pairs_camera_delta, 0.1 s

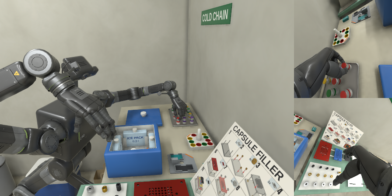R -152 95 519, 6 93 36, 96 4 -27, 96, tips 15 -12 123, 21 106 124, 4 106 125, -13 107 122, -28 104 102. L 207 131 1196, 6 93 37, -53 -29 80, 6, tips 15 -32 124, 16 -64 125, 6 -44 72, -10 -40 63, -21 -40 57. Base. Camera 628, -6 -93 -36

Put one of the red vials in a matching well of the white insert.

R: position x=+0 y=+0 z=+0 rotation rx=+0.1 ry=+0.0 rz=+0.0 thumb thumb_x=+0 thumb_y=+0 thumb_z=+0 | L: position x=+5 y=-17 z=-24 rotation rx=-0.2 ry=-2.8 rz=-1.1 grip=-6 thumb thumb_x=+1 thumb_y=-10 thumb_z=-3 index index_x=+1 index_y=+9 index_z=-3 middle middle_x=+0 middle_y=+0 middle_z=-2 ring ring_x=+0 ring_y=+0 ring_z=-3 little little_x=+0 little_y=+0 little_z=-2
